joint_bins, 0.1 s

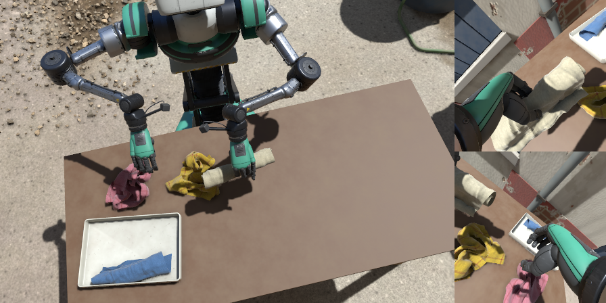R joints 101 74 -88 129 55 -68 61, 503 -229 995, 14 0 -99, 99 1 14, 40, tips 15 19 124, 21 74 125, 4 74 125, -13 74 122, -28 77 109. L joints 78 29 -64 100 39 -88 59, 585 56 975, 6 0 -100, -100 0 -6, 26, tips 18 -15 125, 20 -58 126, 3 -54 127, -12 -52 122, -28 -88 109. Torso joints 229. Base. Camera 1058 22 2154, -42 0 -91, 16 98 -7

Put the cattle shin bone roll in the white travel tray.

128 129 128 129 128 128 128 106 128 128 128 128 128 128 128 128 128 128 128 128 128 128 128 128 128 128 128 128 127 128 29 128 128 128 128 128 128 128 128 128 128 128 128 128 128 128 128 128 125 128
